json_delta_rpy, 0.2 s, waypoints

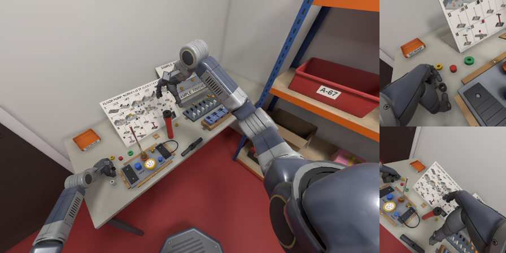R 604 -95 1128, 0 0 -100, 80 60 0, 96, tips 15 -13 123, 24 106 124, 6 107 125, -10 40 66, -21 39 60. L 575 267 758, 9 -33 -94, -97 -25 0, 20, tips 17 -23 106, 17 -71 108, 7 -44 73, -10 -40 63, -21 -39 58. Base. Camera 110 -24 1499, 64 -21 -74, -31 -95 0

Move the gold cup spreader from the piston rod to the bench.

{"right": {"position": {"x": -0.1, "y": 0.0, "z": -0.1}, "thumb": {"thumb_x": -0.2, "thumb_y": 0.0, "thumb_z": 0.2}, "index": {"index_x": 0.1, "index_y": 0.0, "index_z": 0.0}, "middle": {"middle_x": -0.1, "middle_y": -0.2, "middle_z": 0.0}, "ring": {"ring_x": -0.1, "ring_y": 0.1, "ring_z": 0.0}, "little": {"little_x": 0.6, "little_y": 0.0, "little_z": -0.1}}, "left": {"position": {"x": 1.0, "y": 0.3, "z": 1.6}, "thumb": {"thumb_x": -0.1, "thumb_y": 0.0, "thumb_z": 0.0}, "index": {"index_x": 0.7, "index_y": 0.2, "index_z": -0.2}, "middle": {"middle_x": 0.0, "middle_y": -0.1, "middle_z": 0.4}, "ring": {"ring_x": 0.0, "ring_y": 0.0, "ring_z": 2.0}, "little": {"little_x": 0.2, "little_y": -0.1, "little_z": 0.5}}}
